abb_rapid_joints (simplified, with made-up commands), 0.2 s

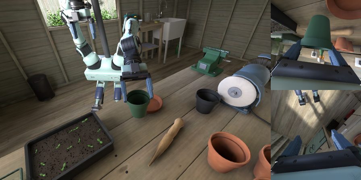R joints -53 31 1 44 -23 113 44, 292 58 253, 0 0 -100, 0 100 0, 94. L joints 6 27 1 60 -38 27 23, 615 376 120, 78 23 -58, -28 96 0, 83. Torso joints 203. Camera 979 424 411, -81 -13 -58, -13 99 -4
T_ROB_R: MoveAbsJ [-52.8,31.2,0.6,44.0,-22.6,113.0,44.0], v10, fine, tool0;
T_ROB_R: g_MoveTo 94.0;
T_ROB_L: MoveAbsJ [5.8,27.5,0.5,60.5,-38.5,27.1,23.5], v10, fine, tool0;
T_ROB_L: g_MoveTo 82.9;
Set_torso [202.7];

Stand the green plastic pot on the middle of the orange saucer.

T_ROB_L: MoveAbsJ [3.9,17.3,-5.2,75.5,-42.7,22.3,30.9], v300, fine, tool0;
T_ROB_L: g_MoveTo 80.9;
